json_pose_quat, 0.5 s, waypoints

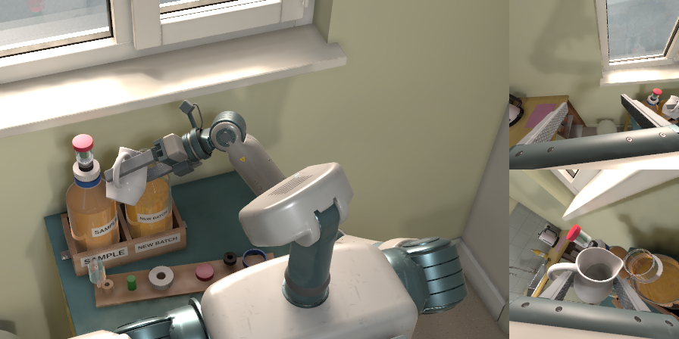R 648 147 283, 21 85 -48, 36 -52 -77, 83. L 479 518 624, 79 16 -59, 15 -99 -5, 128. Base. Camera -583 375 1598, 64 -28 -72, -36 -93 5
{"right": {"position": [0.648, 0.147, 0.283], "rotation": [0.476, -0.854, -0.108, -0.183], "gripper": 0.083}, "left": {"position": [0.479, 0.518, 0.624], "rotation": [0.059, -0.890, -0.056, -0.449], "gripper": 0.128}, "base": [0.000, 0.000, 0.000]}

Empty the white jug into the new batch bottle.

{"right": {"position": [0.650, 0.145, 0.293], "rotation": [0.524, -0.838, -0.068, -0.133], "gripper": 0.070}, "left": {"position": [0.478, 0.518, 0.625]}}
